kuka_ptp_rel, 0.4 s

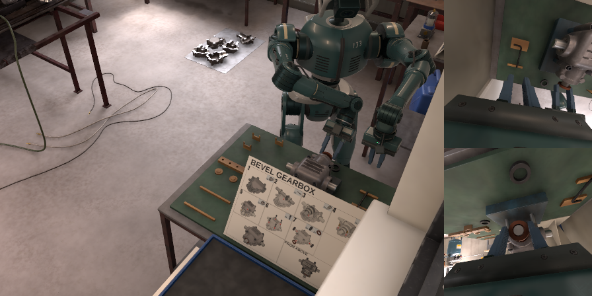R joints 103 5 -118 110 -115 97 -37, 443 -64 970, 57 -42 -70, 59 81 0, 42. L joints 111 1 -121 45 -55 85 1, 593 52 1077, 0 1 -100, -59 -81 -1, 20. Torso joints 426. Base. Camera 1645 -454 2157, -72 -1 -69, 0 100 -1

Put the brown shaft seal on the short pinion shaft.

R: PTP_REL {A1 0.42, A2 1.77, A3 -0.78, A4 -0.93, A5 -0.91, A6 -1.63, A7 -2.21}
R: GRIP(31.6)
L: PTP_REL {A1 0.03, A2 0.05, A3 0.00, A4 0.09, A5 0.00, A6 -0.03, A7 0.03}
